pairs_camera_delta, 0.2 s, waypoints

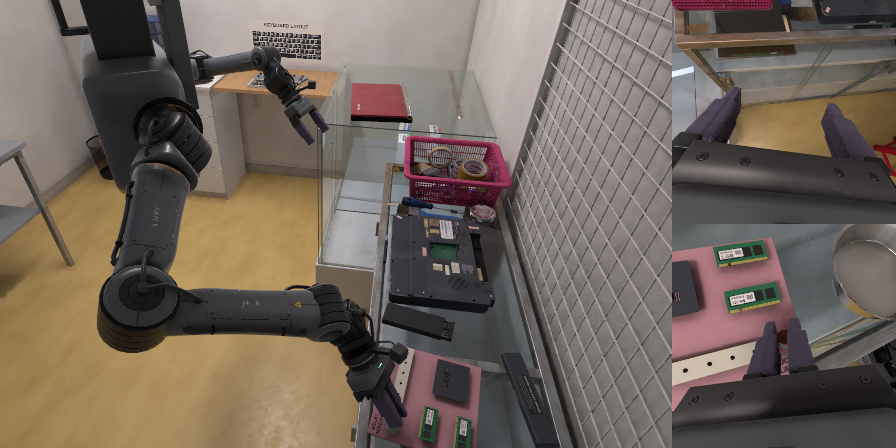R 113 361 794, 49 87 10, -43 33 -84, 14. L -61 -298 1393, 60 77 24, -41 54 -73, 94. Base. Camera 1758, 2 -80 -60

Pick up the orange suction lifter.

R: position x=+3 y=-9 z=-11 rotation rx=+4.8 ry=+1.5 rz=-1.7 grip=-14 | L: position x=+0 y=+0 z=+0 | base forward=+0 left=+0 turn_left=+0.0
